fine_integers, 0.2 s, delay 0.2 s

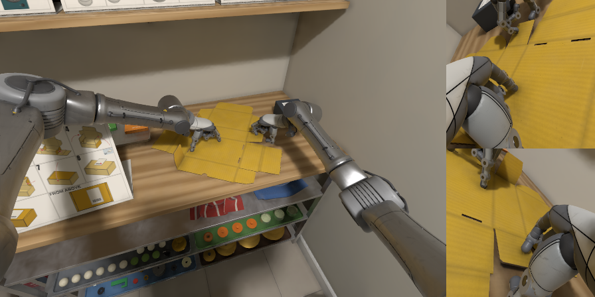R 805 -100 9, 11 17 -98, 53 82 20, 23, tips 15 23 122, 17 78 123, 6 47 81, -11 43 71. L 738 129 14, 1 -1 -100, -60 80 -2, 76, tips 8 14 131, 16 -111 134, 6 -47 80, -10 -43 72. Base. Head 5 44. Camera 135 7 587, 71 6 -70, 9 -100 0
80544,-10045,950,8666,29458,2980,2320,1523,2333,12200,1683,7840,12338,650,4706,8073,-1072,4340,7121,73798,12909,1376,-9990,29701,-231,7628,833,1352,13150,1640,-11070,13443,649,-4722,8042,-1045,-4339,7153,0,0,0,892,7705

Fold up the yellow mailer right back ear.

80795,-9134,747,8673,29466,2928,2360,1533,2260,12216,1647,7846,12338,647,4641,8037,-1072,4338,7051,73541,13188,-36,-9964,29808,-83,6160,929,572,13355,1737,-9751,13730,647,-4678,8043,-1092,-4325,7136,-2,-5,0,894,7702
